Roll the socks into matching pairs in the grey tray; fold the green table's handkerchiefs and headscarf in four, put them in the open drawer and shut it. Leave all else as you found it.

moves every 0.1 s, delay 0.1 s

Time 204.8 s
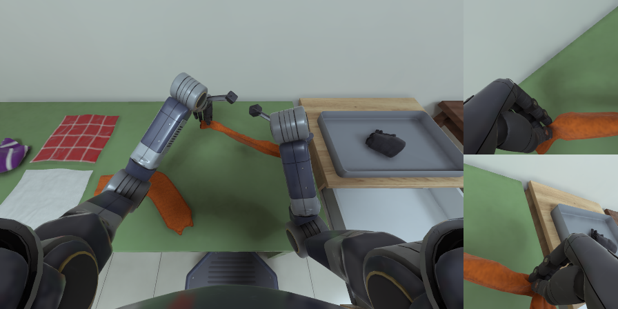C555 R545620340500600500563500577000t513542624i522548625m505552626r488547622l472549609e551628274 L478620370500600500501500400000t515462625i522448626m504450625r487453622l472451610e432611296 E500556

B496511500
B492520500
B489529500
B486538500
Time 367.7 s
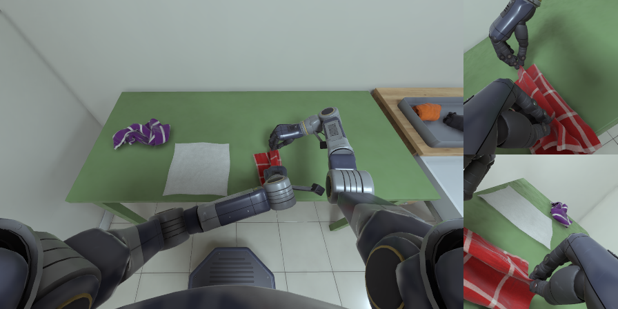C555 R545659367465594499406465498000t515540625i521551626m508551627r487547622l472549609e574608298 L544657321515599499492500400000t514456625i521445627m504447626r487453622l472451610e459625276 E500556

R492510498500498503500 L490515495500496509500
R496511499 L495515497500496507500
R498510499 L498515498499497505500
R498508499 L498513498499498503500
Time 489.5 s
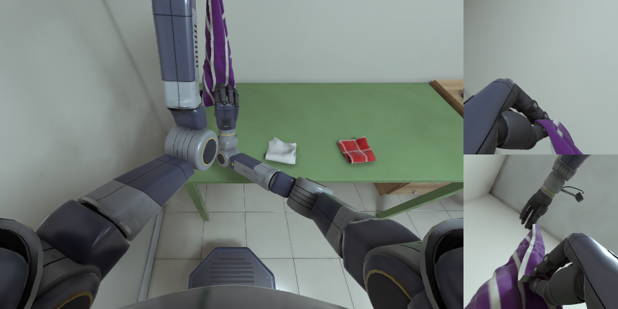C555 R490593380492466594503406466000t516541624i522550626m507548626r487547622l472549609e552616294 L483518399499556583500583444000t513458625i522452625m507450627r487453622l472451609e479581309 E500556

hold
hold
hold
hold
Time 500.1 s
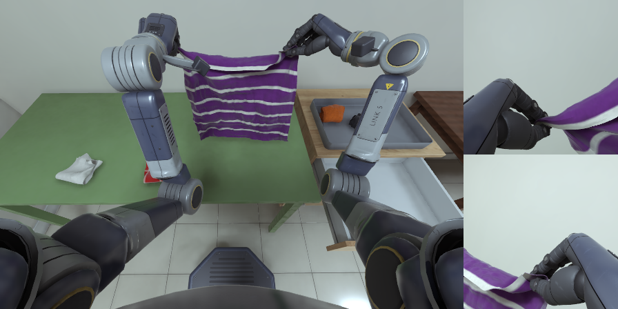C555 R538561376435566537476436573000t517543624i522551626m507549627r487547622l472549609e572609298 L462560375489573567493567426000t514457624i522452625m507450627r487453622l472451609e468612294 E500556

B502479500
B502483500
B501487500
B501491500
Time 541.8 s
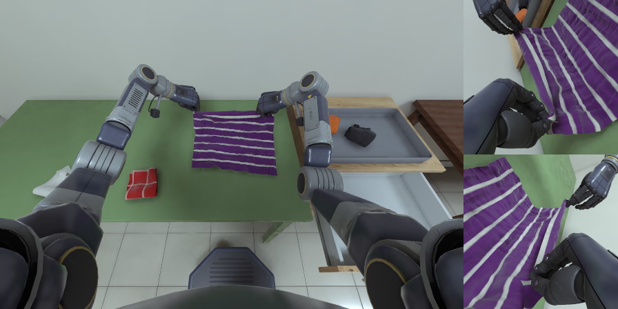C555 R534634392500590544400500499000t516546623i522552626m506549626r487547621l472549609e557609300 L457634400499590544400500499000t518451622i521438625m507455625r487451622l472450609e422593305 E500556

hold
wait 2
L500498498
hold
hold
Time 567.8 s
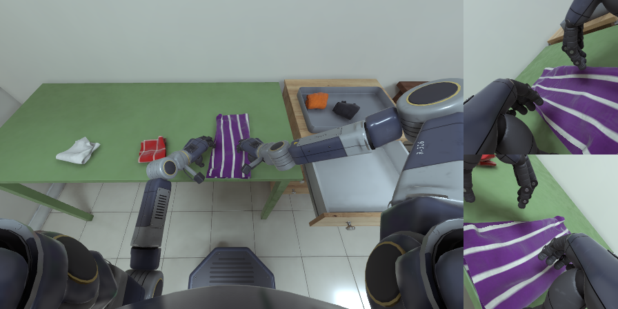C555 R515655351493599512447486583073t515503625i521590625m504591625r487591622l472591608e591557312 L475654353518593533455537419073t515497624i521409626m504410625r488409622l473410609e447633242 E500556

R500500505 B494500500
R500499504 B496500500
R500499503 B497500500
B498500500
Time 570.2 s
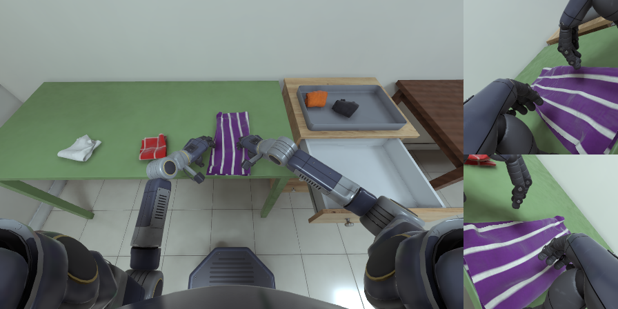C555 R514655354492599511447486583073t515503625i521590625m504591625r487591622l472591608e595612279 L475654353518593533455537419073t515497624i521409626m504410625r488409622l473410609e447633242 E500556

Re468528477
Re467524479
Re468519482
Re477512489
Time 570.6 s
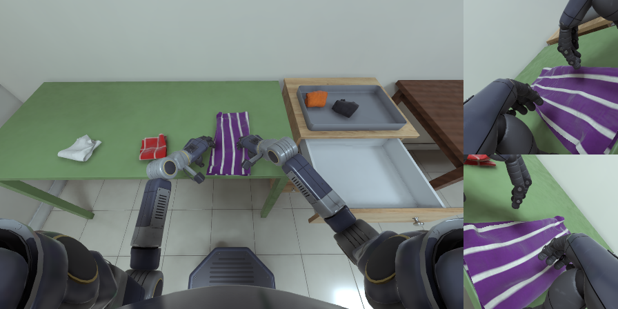C555 R515655354492599512447486583073t515503625i521590625m504591625r487591622l472591608e581624268 L475654353518593533455537419073t515497624i521409626m504410625r488409622l473410609e447633242 E500556

hold
hold
hold
hold
hold
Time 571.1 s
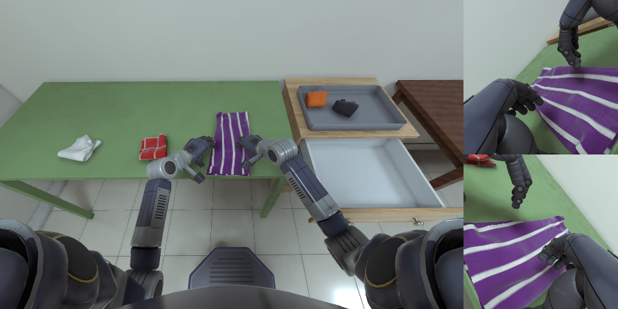C555 R515655354493599512447486583073t515503625i521590625m504591625r487591622l472591608e576627265 L475654353518593533455537419073t515497624i521409626m504410625r488409622l473410609e447633242 E500556

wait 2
Re491504496
Re481507492
Re479507492
Re481506493
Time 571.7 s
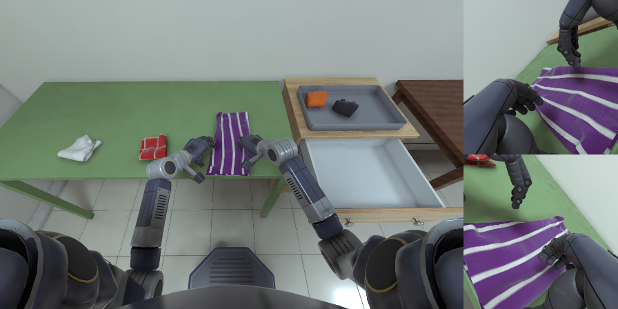C555 R514655354492599512447486583073t515503625i521590625m504591625r487591622l472591608e571629263 L475654353518593533455537419073t515497624i521409626m504410625r488409622l473410609e447633242 E500556

Re483505494
Re485503495
Re486502496
Re487502496
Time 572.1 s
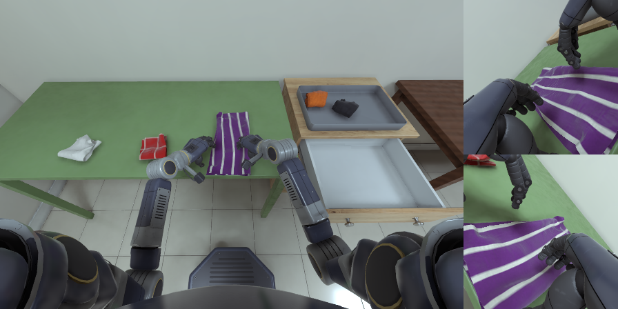C555 R515655354493599512447486583073t515503625i521590625m504591625r487591622l472591608e564631260 L475654353518593533455537419073t515497624i521409626m504410625r488409622l473410609e447633242 E500556

Re488502497
Re488502497
Re489501498
Re490501498
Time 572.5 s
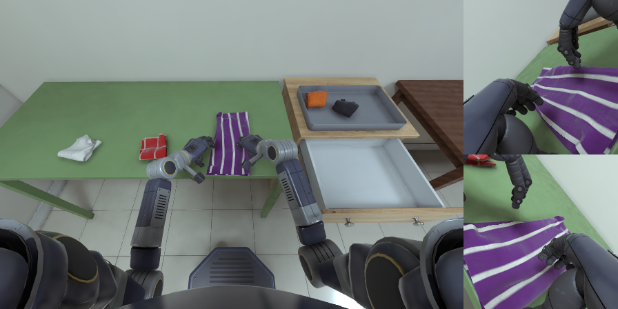C555 R515655354493599512447486583073t515503625i521590625m504591625r487591622l472591608e558632258 L475654353518593533455537419073t515497624i521409626m504410625r488409622l473410609e447633242 E500556

Re490501498
Re490500498
Re490500498
hold
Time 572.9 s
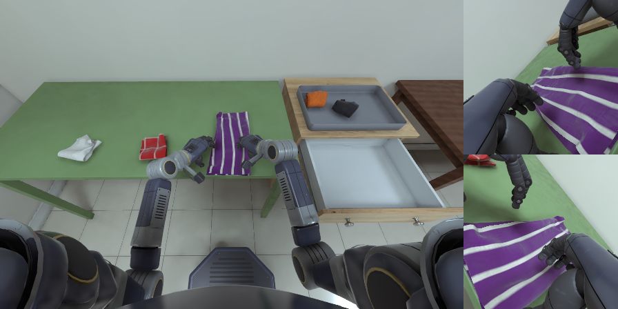C555 R515655354493599512447486583073t515503625i521590625m504591625r487591622l472591608e553632257 L475654353518593533455537419073t515497624i521409626m504410625r488409622l473410609e447633242 E500556

Re491500499
R501500496501501501500 L500500496501499499500
R501500490504502503500 L501500490502498498500
R504500485506503504500 L502500485504498497500e519498479
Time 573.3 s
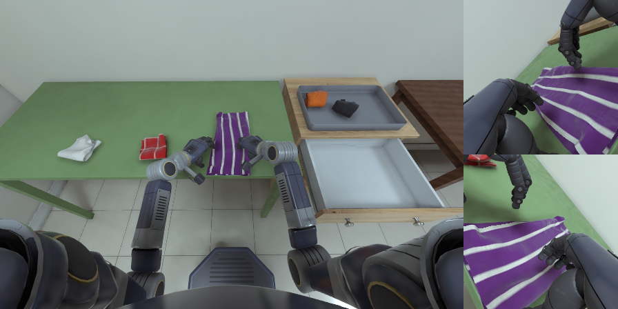C555 R515655353491599513447484584073t515503625i521590625m504591625r487591622l472591608e551633255 L475654352519592534456539419073t515497624i521409626m504410625r488409622l473410609e448633240 E500556

R503501482507503505500 L502502482505497496500
R502502482508504507500 L503504481505497495500
R502504482509505508500 L502506483506496494500
R502506483510505507500 L502508484506496494500
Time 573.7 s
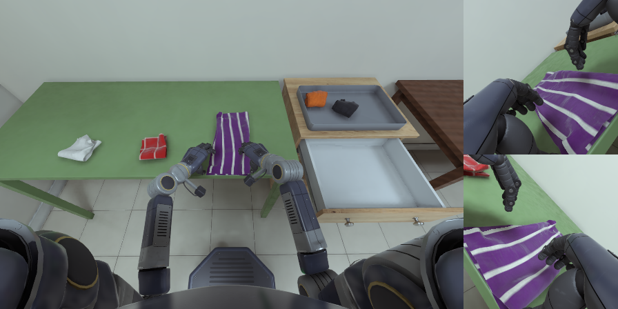C555 R515656347484595525454470584073t515503625i521590625m504591625r487591622l472591608e555633242 L476655345524588542462548421073t515497624i521409626m504410625r488409622l473410609e458631230 E500556

R502507484510505507500 L503510484506496494500
R501508486510505508500e515492471 L503511486506495494500
R500509488511504508500 L503512489506495494500
R501511491511504508500 L503514493506496495500e500495489
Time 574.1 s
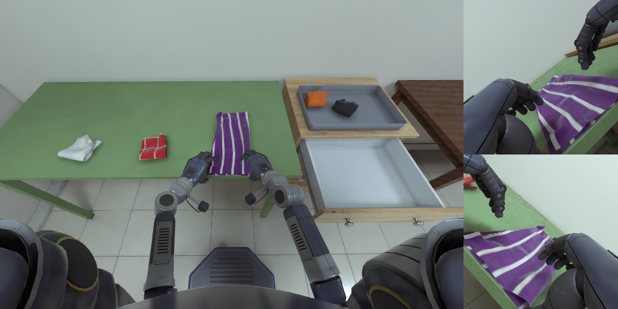C555 R516659341475588541465452581073t515503625i521590625m504591625r487591622l472591608e561630227 L478660340528581551473558423073t515497624i521409626m504410625r488409622l473410609e466627220 E500556

R501512494510505508500 L503515496506496495500e496498493
R500515496509505507500 L503516497506496496500e499499497
R501518498508505506500 L503518498505497497500e502500501
R500520499508504505500e525498517 L503518500505497497500e501502505
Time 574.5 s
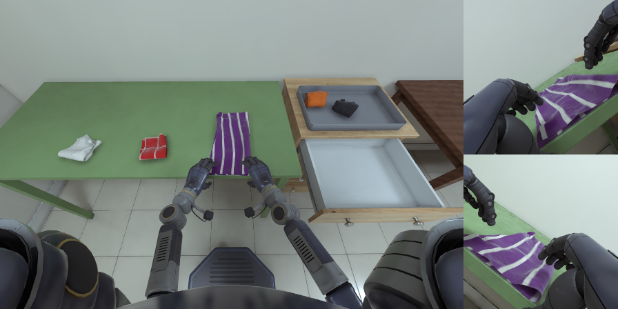C555 R516665339469578555477438575073t515503625i521590625m504591625r487591622l472591608e572627223 L479667338530574560482566427073t515497624i521409626m504410625r488409622l473410609e466625217 E500556

R498523500508503504500e512501517 L502518501504498498500
R497520500507503503500e504503515 L500515501503498499500
R497510499 L500507500502499499500
R499502499501500500500
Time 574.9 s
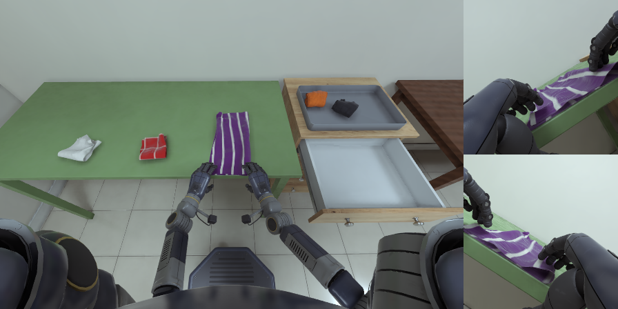C555 R516674339468570564485429569073t515503625i521590625m504591625r487591622l472591608e579627230 L480674339530570565486570430073t515497624i521409626m504410625r488409622l473410609e467626219 E500556

hold
hold
R500504499 L500504499
R499509499 L499509499
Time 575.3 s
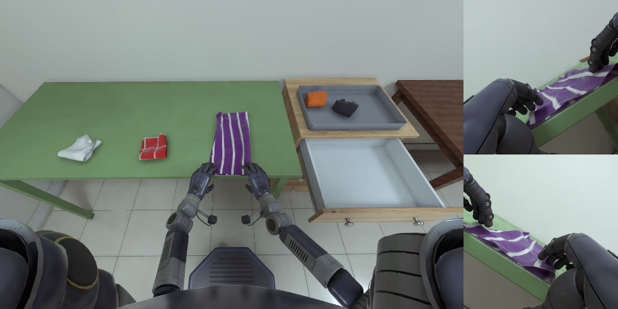C555 R516674339468569564484429569073t515503625i521590625m504591625r487591622l472591608e579627231 L480674339530570565486571431073t515497624i521409626m504410625r488409622l473410609e468626220 E500556

R499510500 L499510500
R499508500 L500508500
L500504499
hold
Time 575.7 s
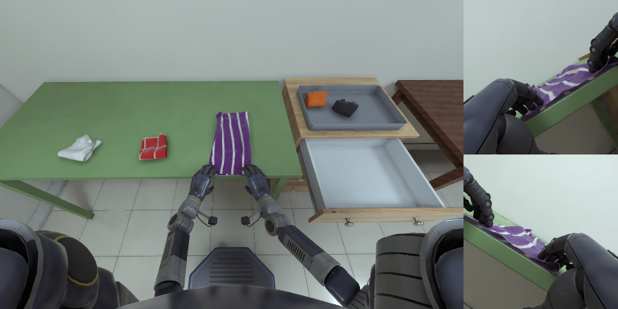C555 R515678339467569564484429569073t515503625i521590625m504592625r487591622l472591608e578628233 L480678339530570565486571431074t515497624i521409626m504409625r488409622l473410609e468627221 E500556

hold
Rm500499501 Lm501501501
R500500499m500498501
Rr500500499
R500501499
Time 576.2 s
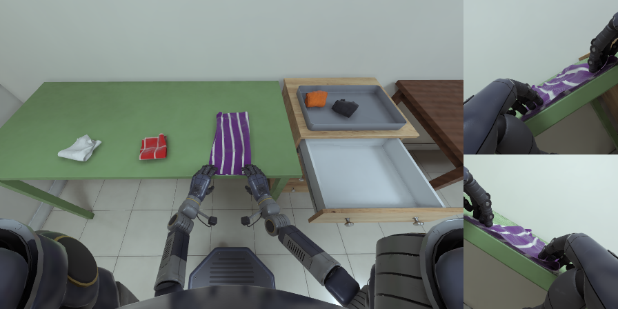C555 R515678339468569564484429569073t515503625i521590625m504592626r487591622l472591608e578628233 L480678339530570565486571431074t515497624i521409626m504408626r488409622l473410609e468627221 E500556

Lm500502500
Rm500497500
Rr500500501
hold
Rm500496499
Lm500503499
Le495501499
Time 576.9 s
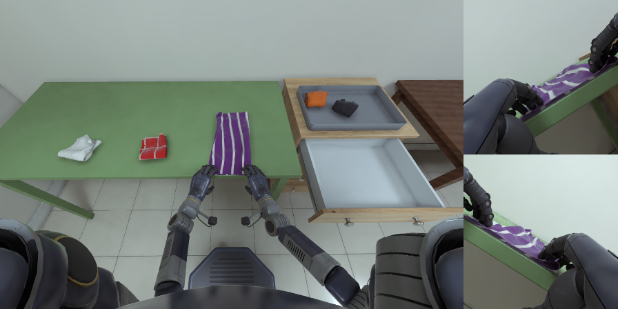C555 R515678339468569564484429569073t515503625i521590625m504592625r487591622l472591608e578628233 L480678339530570565486571431074t515497624i521409626m504408626r488409622l473410609e468627221 E500556

Rm500496500 Le491501498
Rt500503500i500497500m500494500r500497500l500495501 Lt500497500i500502500m500505500r500503500l499503500e490501498
R500500498t500504500i500495500r500496500l500492501 L500500498t500495500i500504500m500506501r500505500l499505500
R499499497t500504500r500496500 L501499497
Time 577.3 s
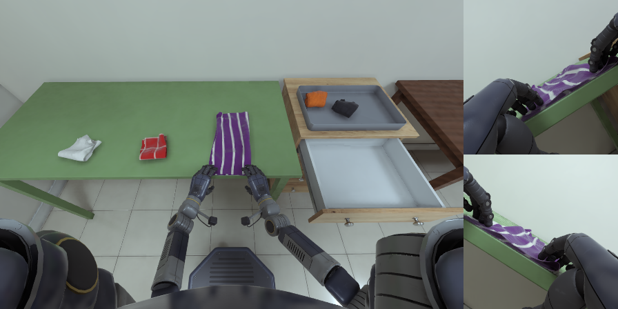C555 R515678339468569565484429568071t515504625i521589625m504591625r487591622l472588609e578628233 L480678339530570565486571431071t515496624i521410626m504410625r488410622l473412610e465627221 E500556

R499499496t500504500i500495500m500495500r500495500l500495500 L501498496t500495500i500504500r500505500l500501499
R499499496t500504500i500495500m500495500r500495500l500495500 L501498496t500496500i500504500m500505500r500505500l500504500
R500499497t500504500i500495500m500495500r500495500l500495500 L501498497t500496500i500504500m500505500r500505500l500506500
R499498497t500504500i500495500m500495500r500495500l500495500 L500498497t500496500i500504500m500505500r500505500
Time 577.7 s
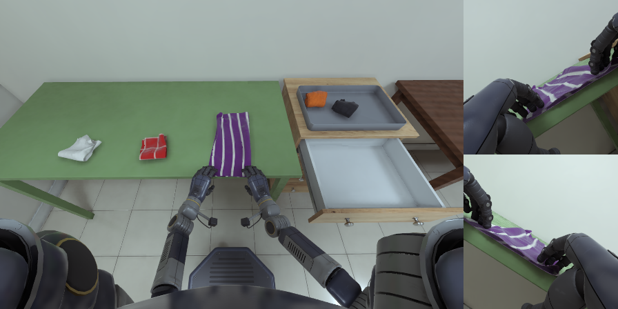C555 R515677338468569565484429569062t515509625i521585625m504587625r487586622l472580609e578628232 L480677338530570565486571431061t516491624i521415626m504413626r488415622l472417609e465627220 E500556

R499498497t500504500i500495500m500495500r500495500l500495500 L500498497t499496500i500504500m500505500r500505500l500504500
R499498497t500504500i500495500m500495500r500495500l500495500 L500498497t499496500i500505500m500505500r500505500l500505500
R499498497t500504500i500495500m500495500r500495500l500495500 L501498497t500496500i500505500m500506500r500505500l500505500
R499498497t500504500i500495500m500495500r500495500l500495500 L501497497t500496500i500505500m500506500r500505500l500505500
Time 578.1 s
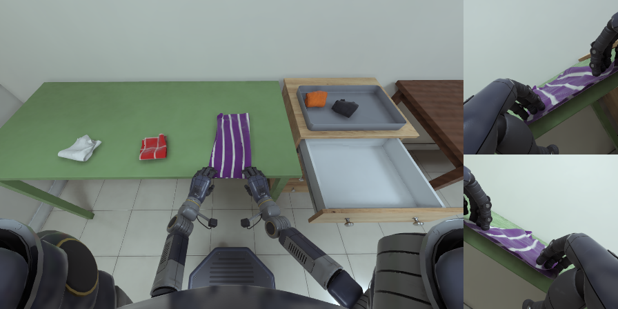C555 R515676337468569564484429569052t515514625i521580625m504582625r487581622l472574609e579627231 L480676337530570565486571431052t515486624i521420626m504418626r488420622l472424609e466626218 E500556

R499498497t500504500i500495500m500495500r500495500l500495500 L500497497t500496500i500505500m500506500r500505500l500505500
R499498497t500504500i500495500m500495500r500495500l500495500 L500498498t500496500i500506500m500506499r500505500l500505500
R499498497t500504500i500495500m500495500r500494500l500495500 L501498498t500496500i500506500m500506499r500505500l500505500
R500498497t500504500i500494500m500495500r500494500l500495500 L501497497t500496500i500506500m500506500r500506500l500505500
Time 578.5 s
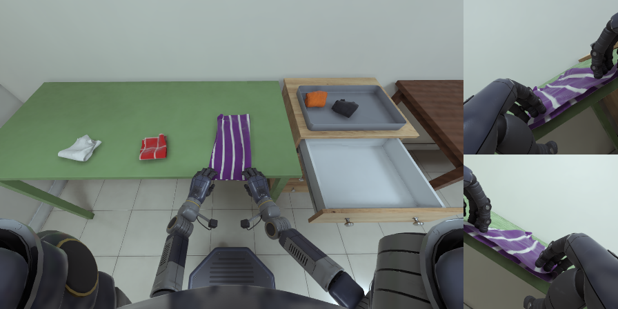C555 R515675336468569564484429569043t515518625i521575626m504577625r487576622l472568609e579627230 L481675336530570565486571431041t515481624i521426626m504424626r488425622l472430609e466626217 E500556

R500497498t500505500i500494500m500495500r500494499l500495500 L500497497t500496500i500506500m500505500r500506500l500505500
R499497498t500505500i500494500m500495500r500494499l500495500 L500498498t500495500i500507500m500505500r500506500l500505500
R499497498t500505500i500493500m500495500r500494500l500495500 L500498498t500495500i500507500m500506500r500506500l500505500
R499497498t500505500i500493500m500495500r500495500l500494500 L500497498t500495500i500507500m500506500r500506499l500505500
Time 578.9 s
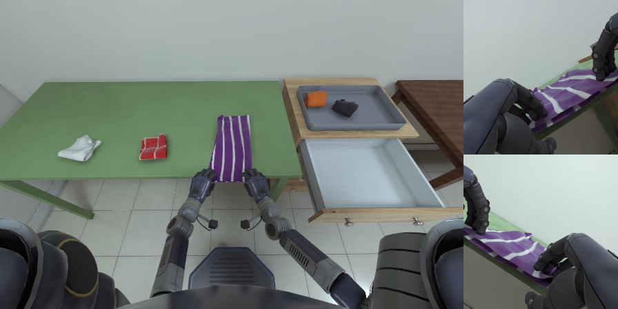C555 R515674336468569564484429569032t515524625i521569626m504572625r487570621l472561609e579626229 L481674335530570565486571431030t515476625i521433626m504430626r488432622l472436609e466625216 E500556

R499497498t500505500i500493500m500495500r500495500l500494500 L500497498t500495500i500508500m500506500r500506499l501505500
R499497498t500505500i500493500m500494500r500494500l501494500 L500498498t500495500i500508499m500506499r500506500l501505500
R499497498t500505500i500493500m500494500r500495500l501494500 L500498498t500495500i500508499m500506499r500505500l500505500
R499497498t500505500i500493500m500494500r500495500l500494500 L500497498t500495500i500508500m500506500r500505500l500505500
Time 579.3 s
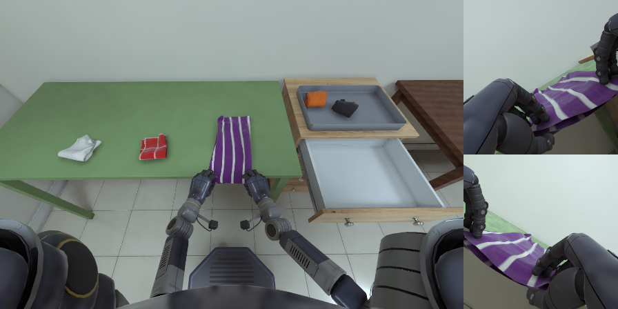C555 R514673335468570564484429569018t516530625i521560626m504565626r487564622l472554609e580626229 L481673335530570565486571431016t515470625i521442626m504436626r488438622l473443609e467625215 E500556

R499497498t499505500i500493500m500494500r500494500 L500497499t500495500m500505500r500506500l500505500
R500496499t499506500i500492499m500494499r500494500 L501496499t500495500i500507499m500505500r500505500l500505500
R500496500t500506499i500492498m500494499r500494500 L501496499t500494500i500507498m500506500r500506500l500505500
R500496500t500506500i500494498m500494500r500494500 L500496499t500494500m500506500r500506500
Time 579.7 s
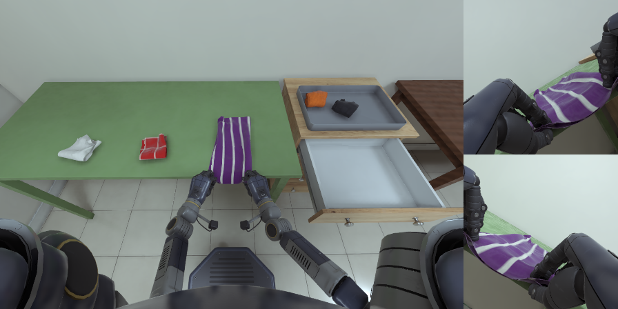C555 R514672335468570564484429569004t515536625i521551626m504558625r487557622l472549609e580626228 L481672334530570565486571431004t515465625i521450626m504443626r488445622l472449609e467624214 E500556

R499497499t500506500m500495500r500494500 Lt500493500m500506500r500506500
Rt500506500m500495500r500494500 Lt500491499m500506499r500506499
Rm500494499r500495499 L500499500t500496499m500507499
Rt501503499m500494500 Lt501489496i500505498m500503498
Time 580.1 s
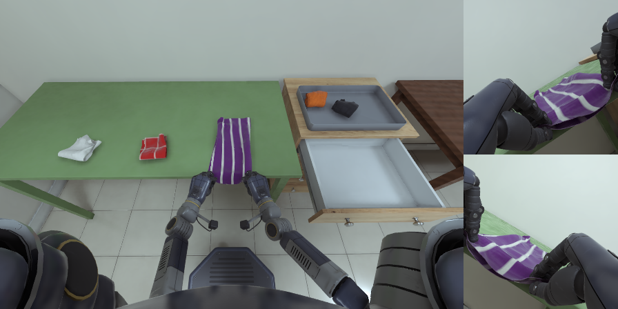C555 R514671335468570564484429569000t514537626i522551626m504553626r487549622l472549609e580626227 L481671334530570565486571431000t515463626i521450626m504448626r487452622l472451609e467624214 E500556

Rt501506498i499498499m500498499 Lt502476491i499512495m500505497
Rt502518494i499492497m500496497 Lt504464484i498518492m501508495
Rt503531487i498486494m501493495 Lt505462481i496520490m501509495
Rt505539480i498480490m501490494 Li496521490
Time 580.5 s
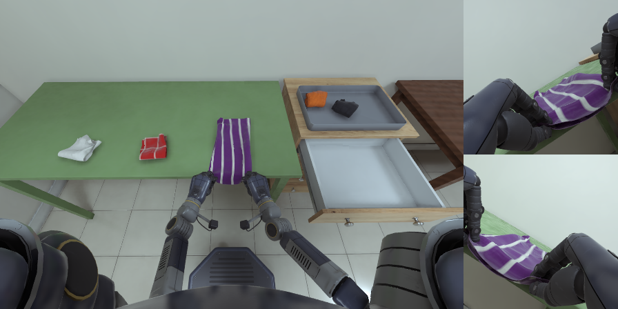C555 R514671335468570564484429569000t515538625i521551626m504552626r487547621l472549609e580626227 L481671334530570565486571431000t515460625i522449626m505450625r487453621l472451609e467624214 E500556

Rt505538481
Ri499479490
R500499500 L500499499
R500493502499500500500 L500494502499500500500
R499487506497500500500 L501488505497501500500
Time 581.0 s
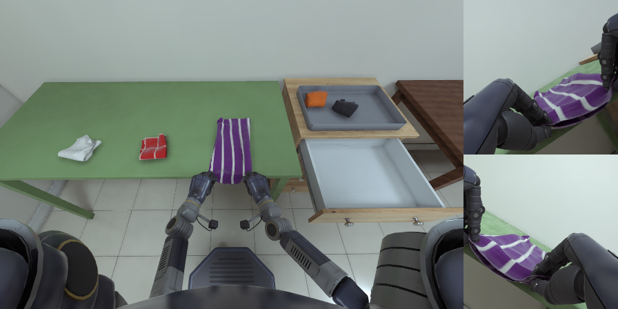C555 R514671335468570564484429569000t515541625i521553626m505553626r487547621l472549609e580626227 L481670334530570565486570430000t515460625i522449626m505449625r487453621l472452609e467624214 E500556

R499483508496500500500 L501483508496501500500
R499482509495499499500 L501481509495500500500
R499485507495499499500 L501485508495500500500
R499488506497500500500 L501488506497500500500e481505504
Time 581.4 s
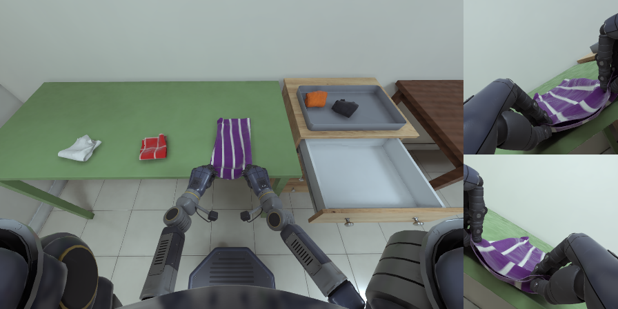C555 R514664339468574559483434574000t515542625i521553626m505553626r487547621l472549609e575627224 L482663338531574560485566426000t515460625i522449626m505449625r487453621l472452609e460625214 E500556

R499490504497500501500 L501489505498500500500e487504504
R499490503497499501500 L501490504497500500500e495502505
R500488505497500500500e469502495 L500489505496500499500e500502506
R500487506496500500500e463502497 L501487506495501499500e504503508
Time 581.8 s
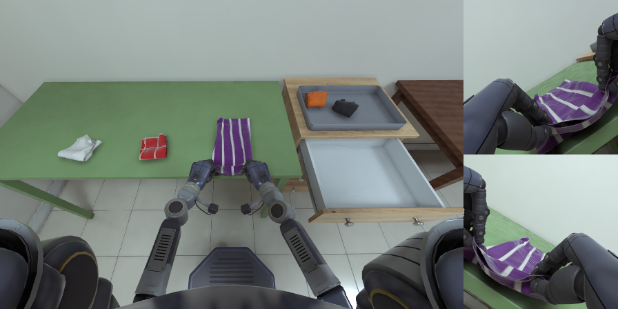C555 R513660340467577555483438577000t515542625i521553626m505553626r487547621l472549609e565628221 L483659340531577556485562423000t515460625i522449626m505449626r487453621l472452609e454627216 E500556

R501485509494500501500 L501486507494500499500e507503510
R502483510493500501500 L500485508494500499500
R502482511492500501500 L501483510492500499500
R502481513491500501500 L501481512490500500500
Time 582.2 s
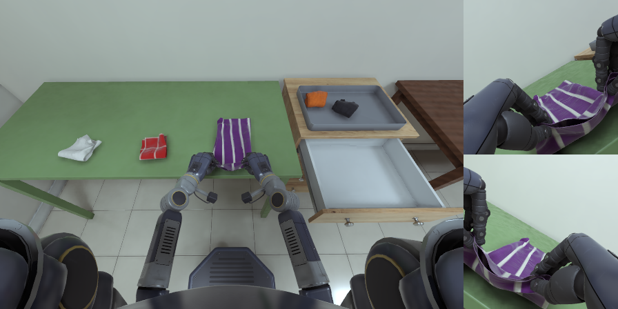C555 R514653344466582547483446582000t515542625i521553626m505553626r487547621l472549609e552629222 L483653344533581548485555418000t515460625i522449626m505449626r487453621l472452609e457628220 E500556

R502482514490500501500 L500482514489500500500
R501484514489501501500 L500484515489500499500
R501486514489501501500 L500486514490499498500
R501486514491500501500 L501487514490499498500
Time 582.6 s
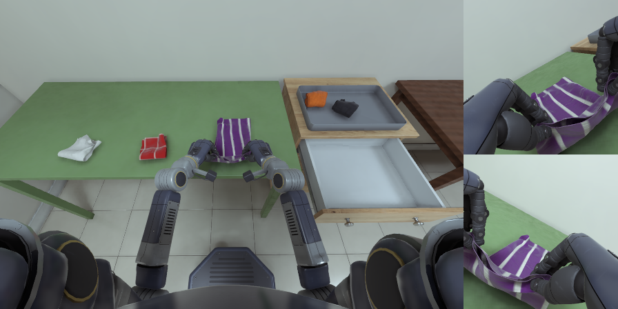C555 R514646350466588534484459590000t515542625i521553626m505553626r487547621l472549609e553632235 L483646350533588535486541410000t515460625i522449626m505449626r487453621l472452609e453632233 E500556

R501488514492500501500 L502489513491499499500
R500490513492501501500 L501490513492499499500
R500493511492500501500 L500493512493500499500
R500495510494500500500 L501494510494500499500
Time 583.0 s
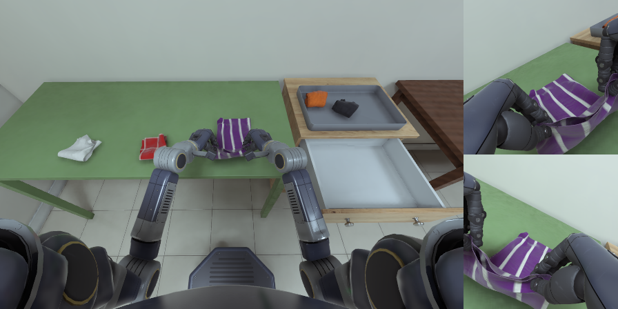C555 R514641356465591522485471595000t515542625i521553626m505553626r487547621l472549609e557633250 L484641356534591523488528405000t515460625i522449626m505449626r487453621l472452609e443633248 E500556

R500496506497500500500 L501496505
L500498500499500500500
L500499498
hold
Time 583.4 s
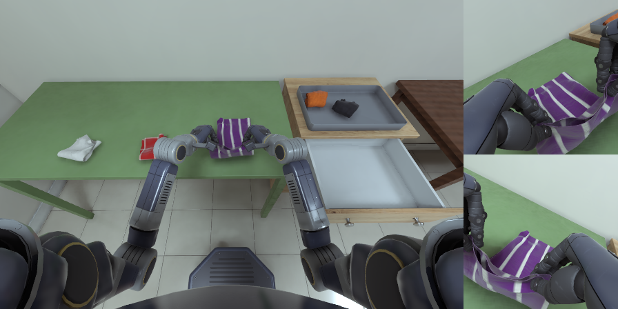C555 R514640358464592518485476596000t515542625i521553626m505553626r487547621l472549609e559632256 L484640358535592518488524404000t515460625i522449626m505449626r487453621l472452609e440632255 E500556

hold
hold
L500500500
hold
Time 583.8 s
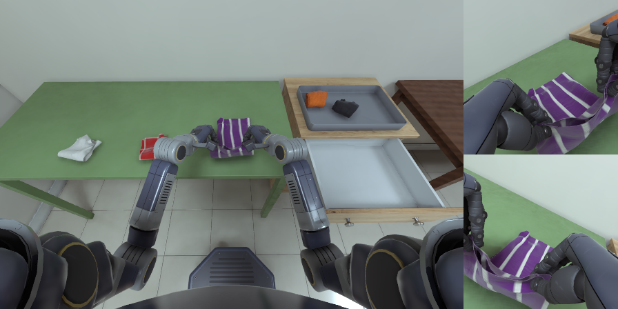C555 R514640358464592518485475596000t515542625i521553626m505553626r487547621l472549609e559632256 L484640358535592519488524404000t515460625i522449626m505449626r487453621l472452609e440632255 E500556

hold
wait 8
B504500500
B514500500
B527500501
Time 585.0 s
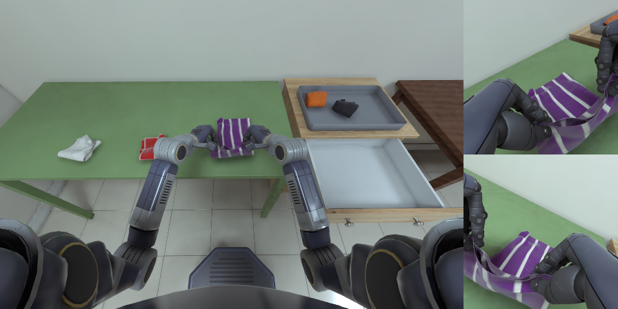C555 R514640358464592518485475596000t515542625i521553626m505553626r487547621l472549609e559632257 L484640358535592519488524404000t515460625i522449626m505449626r487453621l472452609e440632256 E500556

B538499501
B545499501
L500502503 B548499501
B546499501
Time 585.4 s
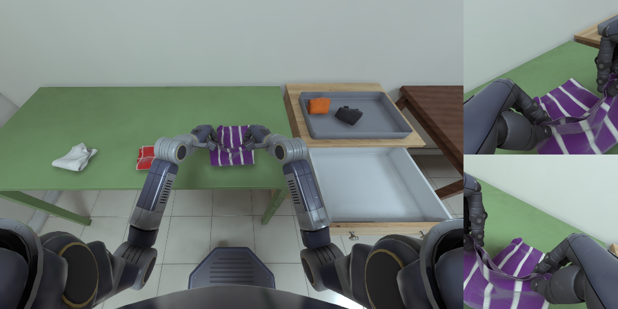C555 R514640359464592518485475596000t515542625i521553626m505553626r487547621l472549609e559632257 L484640358535592519488524404000t515460625i522449626m505449626r487453621l472452609e440632256 E500556

B540500501
B530500501
B518500501
hold
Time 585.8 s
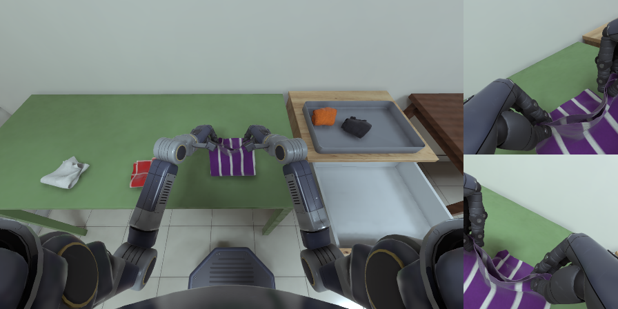C555 R514641357464592518485476596000t515542625i521554626m505553626r487547621l472549609e559632254 L484641357535592518488524404000t515460625i522449626m505449626r487453621l472452609e440632254 E500556

hold
hold
hold
hold
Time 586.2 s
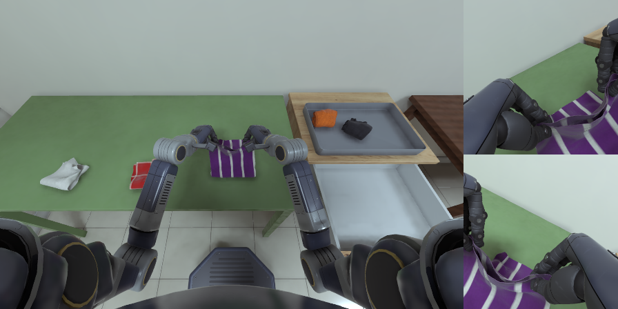C555 R514640358464592518485475596000t515542625i521554626m505553626r487547621l472549609e559632257 L484640358535592519488524404000t515460625i522449626m505449626r487453621l472452609e440632256 E500556

hold
hold
hold
hold
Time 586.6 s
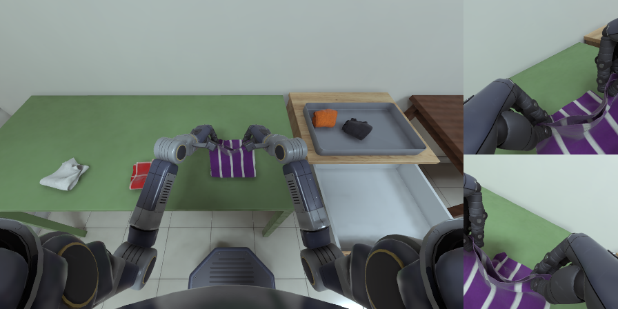C555 R514641358464592518485475596000t515542625i521554626m505553626r487547621l472549609e559632256 L484641358535592519488524404000t515460625i522449626m505449626r487453621l472452609e440632255 E500556

hold
hold
R501502504497500500500 L500502504497500500500
R502504508495500500500 L500504508495500500500
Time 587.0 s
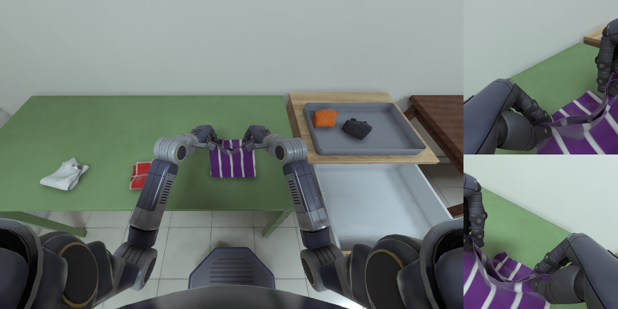C555 R514640358464592518485475596000t515542625i521554626m505553626r487547621l472549609e559632256 L484640358535592519488524404000t515460625i522449626m505449626r487453621l472452609e440632256 E500556

R502505510493500499500 L500505510493500500500
R502506511492500499500 L501506510492501501500
R502507511492500500500 L501507511492501501500
R503508511491501500500 L500508512491500500500
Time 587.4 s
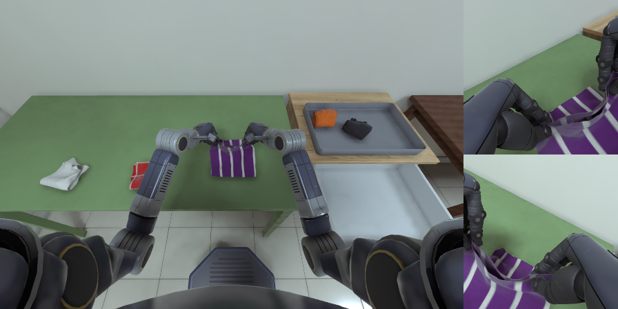C555 R515643362465593509485485598000t515542625i521554627m505553626r487547621l472549609e561631265 L484643362534593509487514402000t515459625i522449626m505449626r487453621l472452609e436630264 E500556

R503509512490501499500 L500509512490500501500
R502510513490500499500 L500510513490500501500
R502511513490500499500 L500510513490499501500
R502511513490501498500 L501511513490499501500
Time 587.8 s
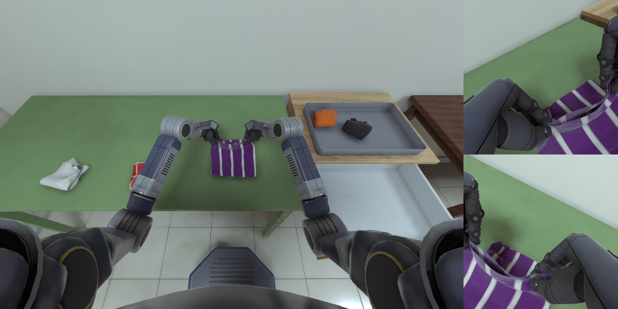C555 R516647368466594495485500599000t515542625i521554627m505553626r487547621l472549609e562627275 L484648368534594495487499401000t515459625i522449626m505449626r487453621l472452609e434625276 E500556

R502511512490501498500 L501512512490499501500
R502512511490501499500 L500512511490499502500
R502512510490501499500 L500512510491500502500
R501512509491501499500 L500512509491500501500
